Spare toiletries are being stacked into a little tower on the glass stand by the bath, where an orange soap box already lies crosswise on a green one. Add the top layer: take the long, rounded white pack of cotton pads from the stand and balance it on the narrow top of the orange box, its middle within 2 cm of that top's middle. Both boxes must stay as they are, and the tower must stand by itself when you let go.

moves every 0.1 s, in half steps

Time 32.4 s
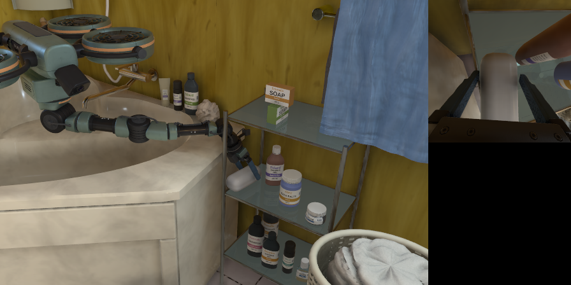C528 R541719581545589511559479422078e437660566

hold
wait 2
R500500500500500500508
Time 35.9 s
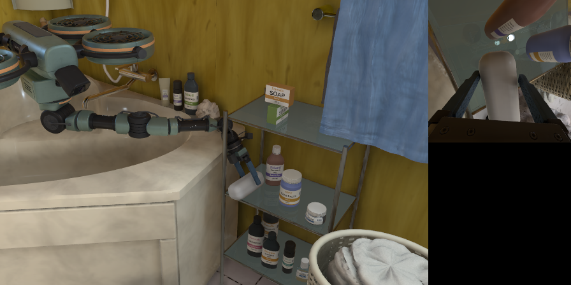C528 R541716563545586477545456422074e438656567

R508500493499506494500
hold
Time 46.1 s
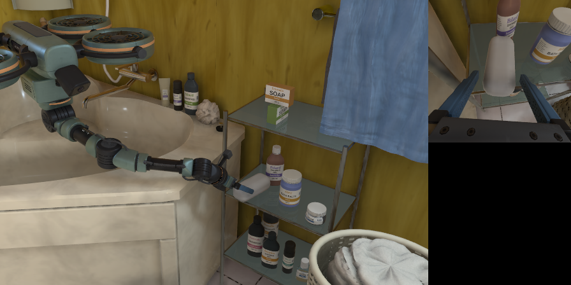C528 R531712552559562553566500425080e419664528

R522530518502500496500
R519528517
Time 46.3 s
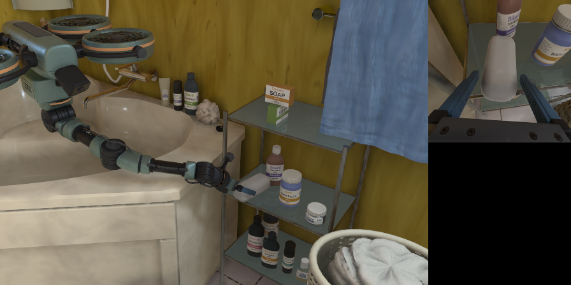C528 R533715554559561553567500425080e421666532

R518524515
R516518512
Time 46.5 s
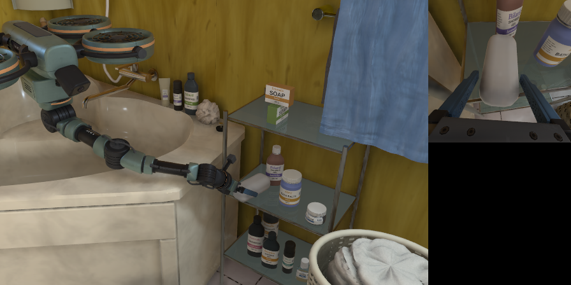C528 R535718556559560553566500425080e424668535

R512516509
R506510506
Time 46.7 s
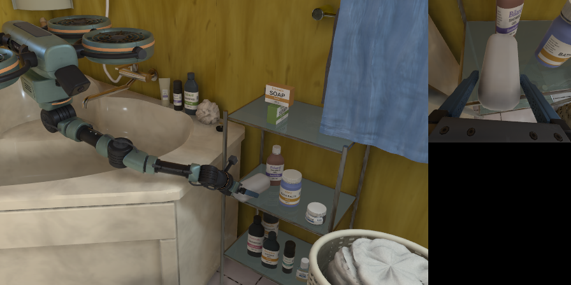C528 R536719557559560553566500425080e426669538

hold
hold
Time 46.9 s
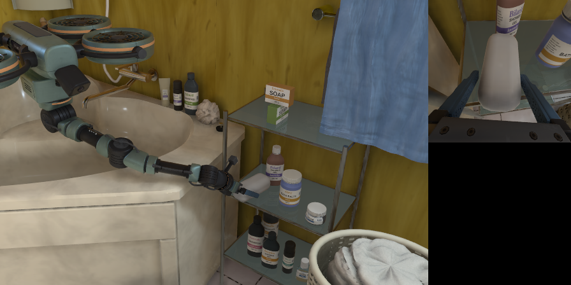C528 R536720557559560553566500425080e426669539

R502500499500500500497
hold
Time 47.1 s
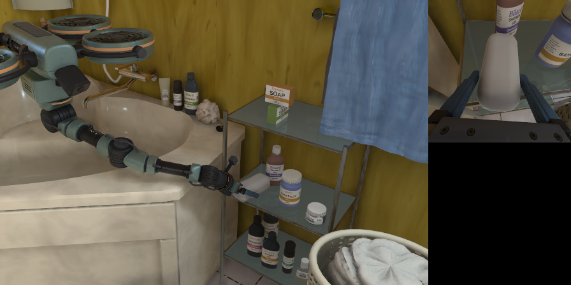C528 R537720557559560553566500425078e426669539

R500500500500500500497
hold
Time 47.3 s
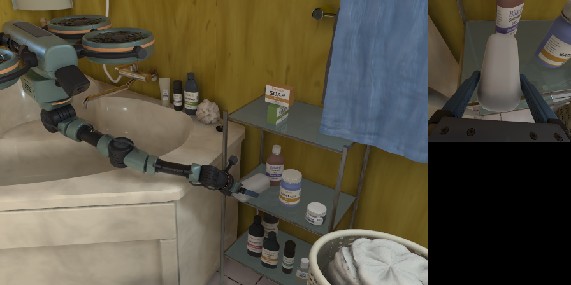C528 R537720557559560553566500425075e426669539

R500500500500500500497
hold
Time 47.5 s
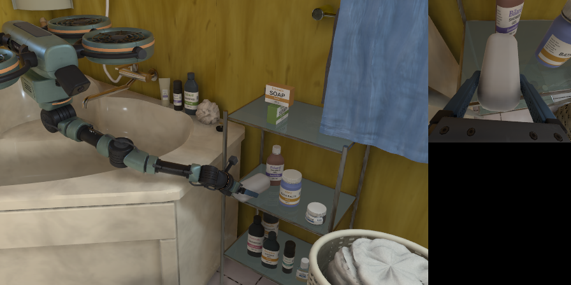C528 R537720557559560553566500425072e426669539

R500500500500500500497
R500500500
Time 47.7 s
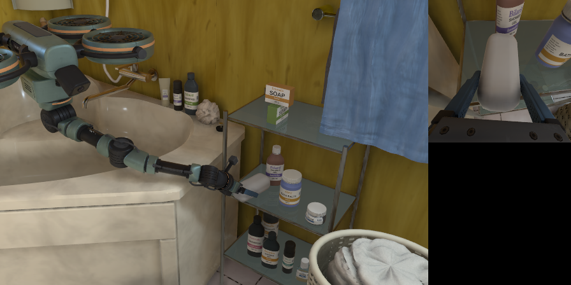C528 R537720557559560553566500425070e426669539

R500500500500500500497
hold
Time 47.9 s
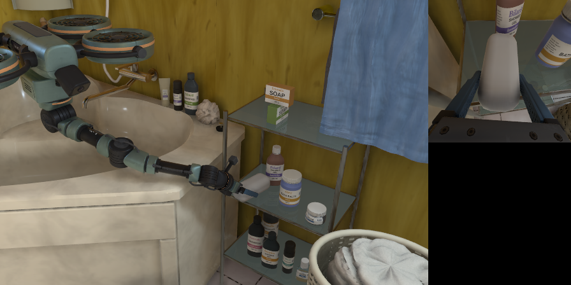C528 R537720557559560553566500425068e426669539

hold
R500500500500500500497
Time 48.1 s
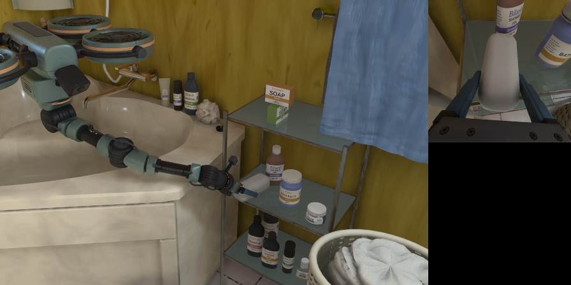C528 R537720557559560553566500425067e426669539

hold
hold
hold
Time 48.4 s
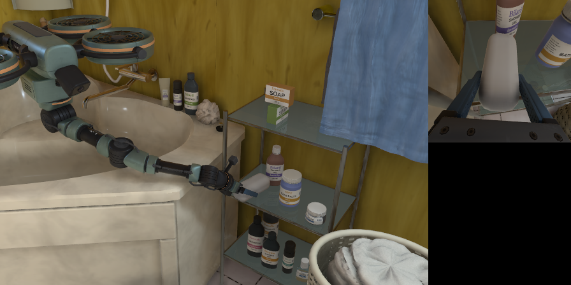C528 R537720557559560553566500425066e426669539

R493488492500500500497
R488476484500500500496
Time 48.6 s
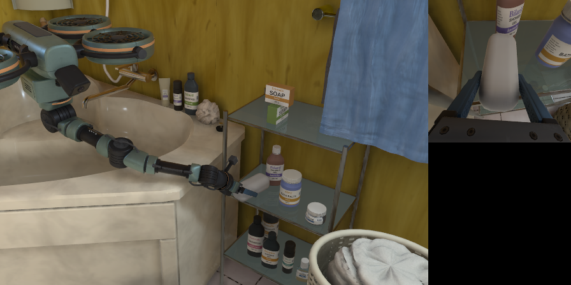C528 R536719556559560553566500425065e425669538

R481470470500500500508e477480463
R471472457e471480457
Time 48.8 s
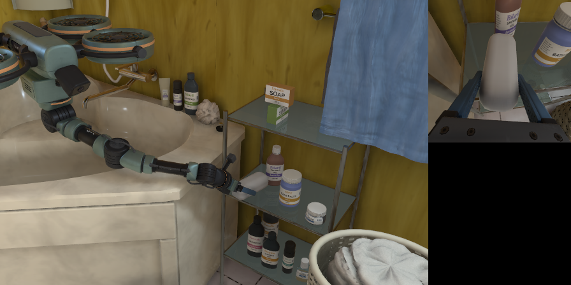C528 R534716553559561553566500425064e423666534

R458470439502500499508e456486447
R451472429502502499500e447490443
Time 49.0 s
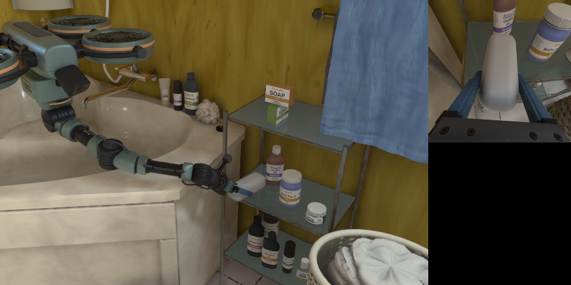C528 R530712547560560553566500425064e418665528

R445470423e442486446
R441466421500502500500e446482450
